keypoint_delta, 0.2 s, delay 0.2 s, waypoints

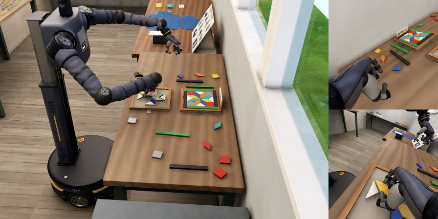R -118 1066 1651, -34 94 6, 9 -3 100, 15, tips 17 26 107, 17 67 108, 6 44 66, -10 42 59, -22 41 53. L 62 983 2007, -7 94 -33, -94 4 33, 19, tips 17 -23 106, 17 -70 108, 6 -44 74, -10 -40 66, -22 -39 59. Base. Camera 1095, 0 58 81, 100 0 0

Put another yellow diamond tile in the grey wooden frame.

R498501503502499514500500485t500502499i501494497m500500500r500500499l500500500 L500500500505499498496500501t501500500i500500500m500500500r500500500l501501498 B499500500
